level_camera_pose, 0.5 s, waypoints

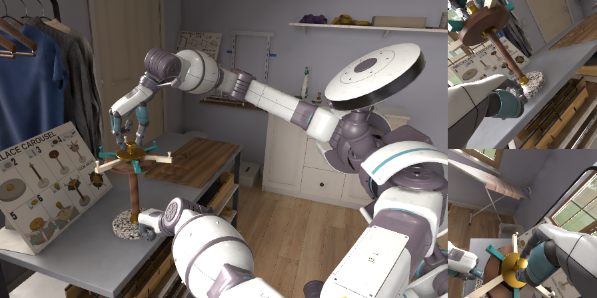R -264 353 907, -1 100 -1, -85 -1 -52, 13, tips 19 35 154, 24 80 155, 9 55 88. L -194 638 799, -20 97 17, 76 26 -60, 0, tips 45 -96 117, 40 -136 150, 8 -50 80. Base. Camera 1469, 1 37 93, 100 -4 0
R434588477499600499415499448013t500500500i500500500m500500500 L452660450480597517576526440000t500500500i500500500m500500500 B500500500

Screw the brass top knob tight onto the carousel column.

R434589477499600499415499448016t492499499i509503500 L452662449483598513576521439000t500500501i500514505
